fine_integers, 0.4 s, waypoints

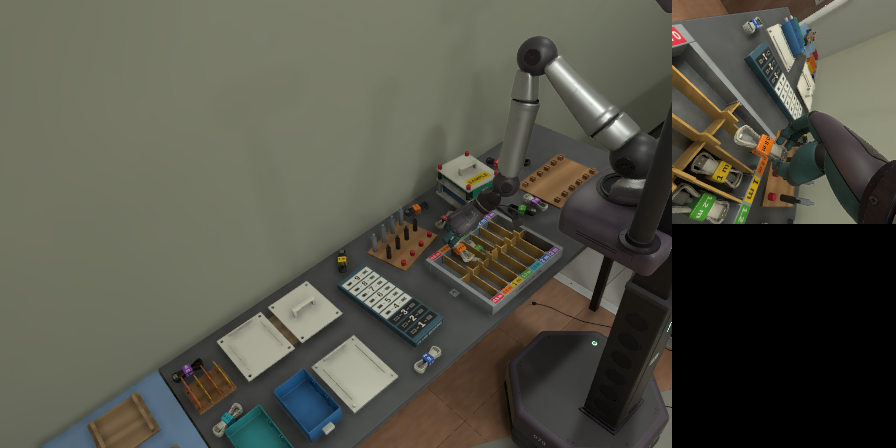R 401 265 114, 43 2 -90, 2 100 3, 22, tips 15 29 124, 24 66 125, 6 66 124, -10 42 56, -22 42 51. Base. Camera -389 1202 1298, 63 -41 -66, -63 -77 -12
40078,26539,11408,408,26922,380,2173,1494,2938,12390,2359,6624,12501,558,6599,12450,-1002,4226,5585,-2197,4189,5060,0,0,0

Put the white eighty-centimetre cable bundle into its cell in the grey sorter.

40204,26249,10408,535,26797,302,740,1801,5455,11457,2167,5186,12028,610,5396,11969,-1051,4177,5652,-2159,4192,5045,-42,-63,0
